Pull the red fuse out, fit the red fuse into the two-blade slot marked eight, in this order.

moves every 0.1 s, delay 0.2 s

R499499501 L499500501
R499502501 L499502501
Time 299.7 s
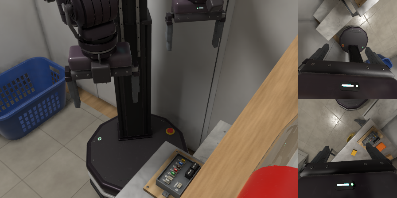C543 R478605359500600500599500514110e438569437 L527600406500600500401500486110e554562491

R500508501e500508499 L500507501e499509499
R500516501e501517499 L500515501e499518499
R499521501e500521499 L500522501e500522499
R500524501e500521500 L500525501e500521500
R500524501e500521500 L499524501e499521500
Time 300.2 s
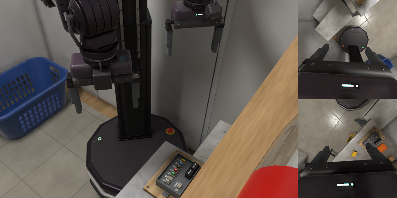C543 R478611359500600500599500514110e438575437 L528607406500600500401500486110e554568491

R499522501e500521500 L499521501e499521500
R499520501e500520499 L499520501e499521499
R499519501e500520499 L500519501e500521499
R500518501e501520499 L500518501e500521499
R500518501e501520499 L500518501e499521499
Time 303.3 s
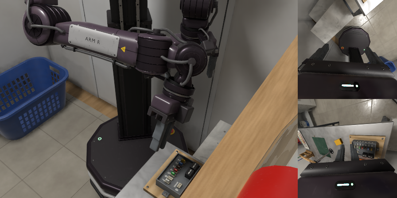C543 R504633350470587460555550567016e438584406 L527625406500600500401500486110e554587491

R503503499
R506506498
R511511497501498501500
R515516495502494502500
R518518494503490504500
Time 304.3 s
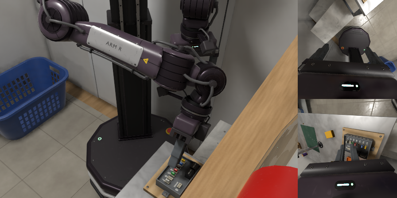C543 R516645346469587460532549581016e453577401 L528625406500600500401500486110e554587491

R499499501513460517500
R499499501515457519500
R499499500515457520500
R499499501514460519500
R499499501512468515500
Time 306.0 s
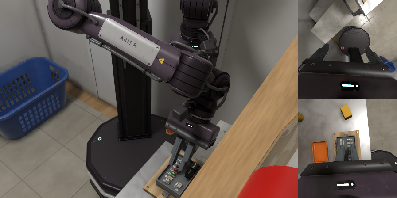C543 R517646346470586460420500561016e460570395 L528625406500600500401500486110e554587491

R497509504
R498510503
R498509502
R499507502
R499504501
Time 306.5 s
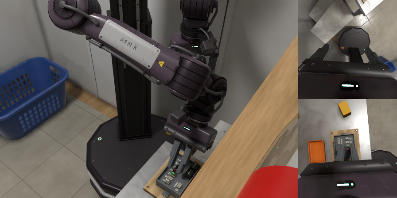C543 R516651347469586460420500561016e460570396 L528625406500600500401500486110e554587491

R499502501
hold
R499500501
R499500501500500499484
hold
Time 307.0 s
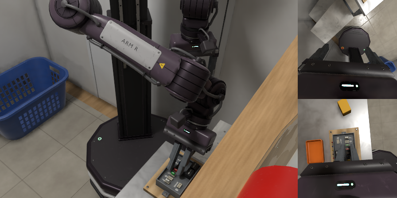C543 R516652347470586460420500561016e460570396 L528625406500600500401500486110e554587491

R498499501500500500500
hold
hold
hold
hold
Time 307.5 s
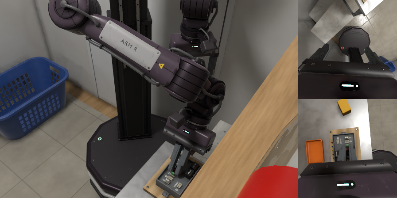C543 R516652347470587460420501561008e460570396 L528625406500600500401500486110e554587491

R499497501
R499495501
R499493501
R499490501
R499488501
R499488501
R499493501
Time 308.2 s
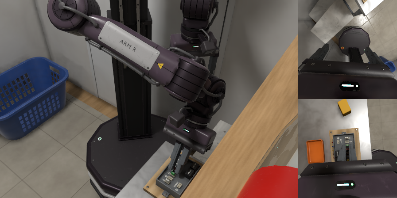C543 R516649347470587460420501561008e459570396 L528625406500600500401500486110e554587491

R499495500
R499497501
hold
hold
R499499500500497500500
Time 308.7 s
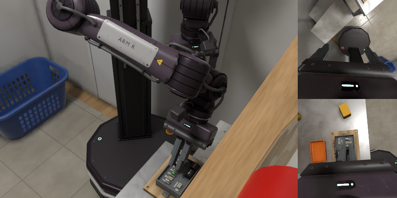C543 R516647347470587460420500561008e458571396 L528625406500600500401500486110e554587491

R499499499500494500500
R500499498500489500500
R500499497500484500500
R501499496500482500500
R500499496500482500500
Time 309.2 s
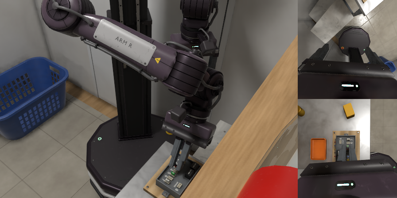C543 R516647346477586455412500547008e454570393 L528625406500600500401500486110e554587491

R501499495500481500500
R501499495500481500500
R501499495500481499500
R501499496500481499500
R501499496500481500500
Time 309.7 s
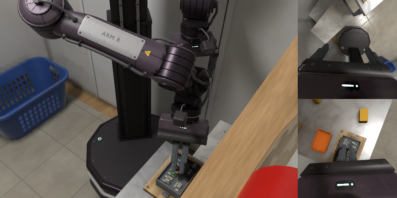C543 R517647343494586450401500513008e445565386 L528625406500600500401500486110e554587491

R501499496500481500500
R501499496500482500500
R501499495500482500500
R501499495500481500500
R501499496501481499500
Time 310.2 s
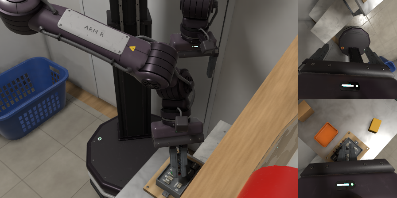C543 R518647340511586451403500477008e437558380 L527625406500600500401500486110e554587491

R500500496500481499500
R501501497500481500500
R501502498500481500500
R501502498500481500500
R500503499500481500500
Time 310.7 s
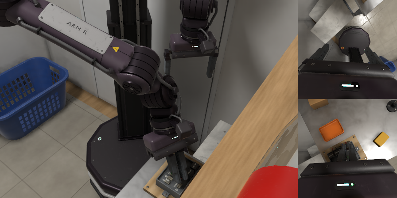C543 R519648338528587458417500444008e432552376 L527625406500600500401500486110e554587491

R500503501500482500500
R500502501500485499500
R500501501500489499500
R499500501500494500500
R499500501500497500500
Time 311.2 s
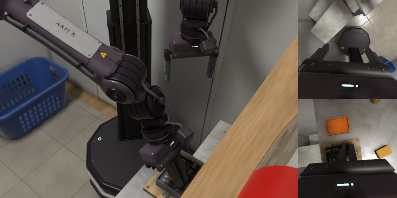C543 R520650338540586469438500422008e430548374 L527625406500600500401500486110e554587491

hold
R500499501
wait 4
R500499501
hold
R500499501
hold
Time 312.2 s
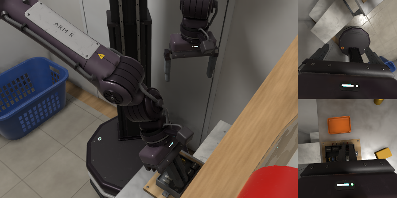C543 R520650338540586470440500420008e430548374 L527625406500600500401500486110e554587491

hold
R499500501
R499501501
R499502501
R500502501
R500502501
R500503500
R499504500
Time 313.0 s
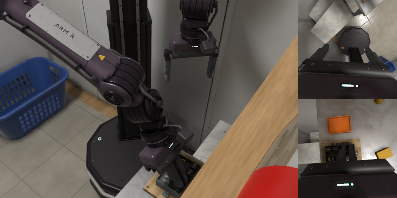C543 R520651338540586470440500420008e430549375 L527625406500600500401500486110e554587491

R500505501
R500507501
R500508501
R499509501
R499511501500500501500
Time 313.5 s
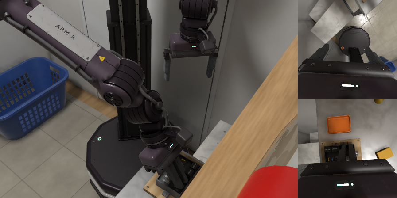C543 R520651338541586470440500420008e430549375 L527625406500600500401500486110e554587491

hold
hold
R499507502
R499505502
R499502502
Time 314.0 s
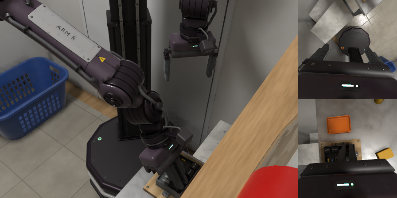C543 R520652337541586469439500420008e431550375 L527625406500600500401500486110e554588491

R499500502
hold
hold
hold
R498500502
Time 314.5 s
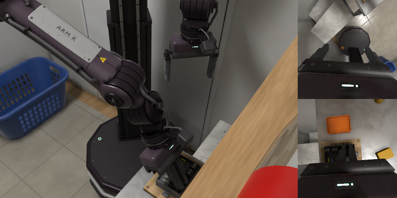C543 R520652337540586469439500420008e430549375 L528625406500600500401500486110e554587491

R498501502
R498502502
hold
hold
R498503502
R497504503
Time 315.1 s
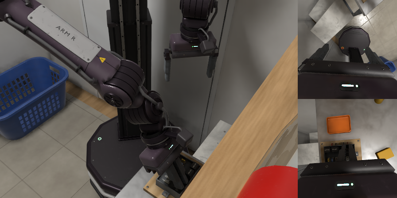C543 R520652337541586469439500420008e430549375 L527625406500600500401500486110e554587491

R497505503
R497506503
R496507503
R496509503
hold
R496510503
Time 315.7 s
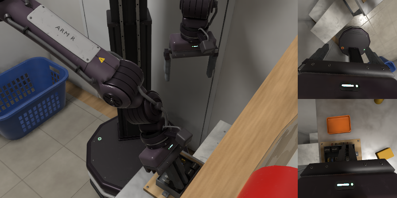C543 R520652338541586469439500420008e430550375 L527625406500600500401500486110e554587491

hold
hold
R497504503
R498502502
R498500502
R499498501
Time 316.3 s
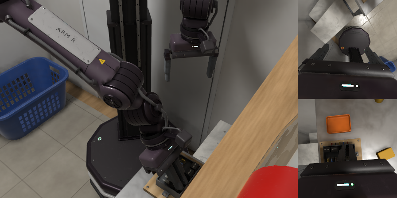C543 R520653338541586469439500420008e430550375 L527625406500600500401500486110e554588491

R499497501
R500496501
hold
hold
R499496501500500500510
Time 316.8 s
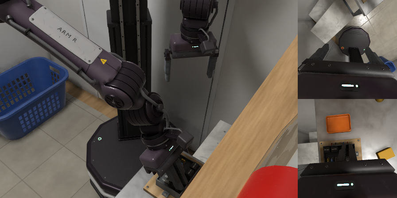C543 R520653338540587470440500420008e431550375 L527625406500600500401500486110e554587491

R499496501500500500508
hold
hold
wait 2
R500499501
R500496501
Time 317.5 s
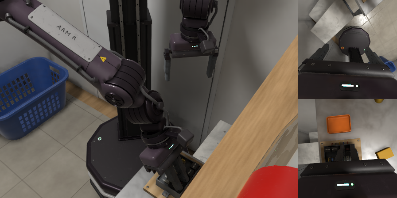C543 R520652338540587470439500420016e431549375 L527625406500600500401500486110e554587491

R499490501
R498484502
R496478503500500500524e491486495
R493473505e488481494
R490471508e483483496
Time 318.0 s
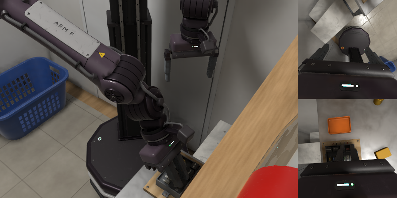C543 R519647338540587470439500420016e428545373 L527625406500600500401500486110e554587491

R489471509e481486498
R489477509e483488499
R492484506e489490499
R496492504
R498496502500500500500
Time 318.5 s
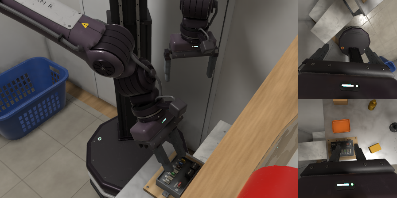C543 R514633342540586470440500420040e419538372 L527625406500600500401500486110e554587491

hold
hold
R500500501
hold
hold
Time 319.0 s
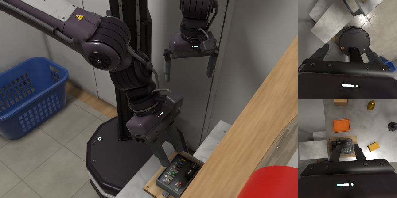C543 R513631342540586470439500420040e418537372 L527625406500600500401500486110e554587491

hold
hold
hold
hold
hold
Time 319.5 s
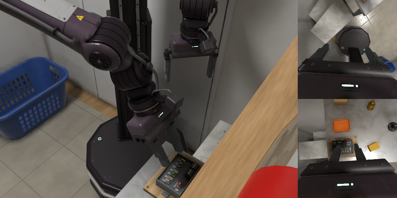C543 R514631342540587470440500420040e418537372 L527625406500600500401500486110e554587491

done
